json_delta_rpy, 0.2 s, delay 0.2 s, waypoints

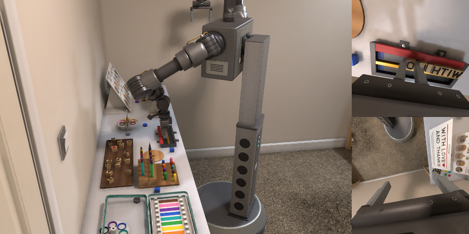R 343 -352 1389, 0 0 -100, 84 54 0, 110. L 332 226 808, 0 0 -100, 54 -84 0, 20. Base. Camera -449 1698 1706, 39 -82 -42, -90 -43 -1

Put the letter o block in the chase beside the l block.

{"right": {"position": {"x": -0.3, "y": 0.5, "z": 0.2}}, "left": {"position": {"x": -0.3, "y": -0.1, "z": 0.1}, "rotation": {"roll": -0.1, "pitch": -0.1, "yaw": 0.3}, "grip": 0.22}, "base": {"forward": 0.4, "left": 0.0, "turn_left": 0.0}}
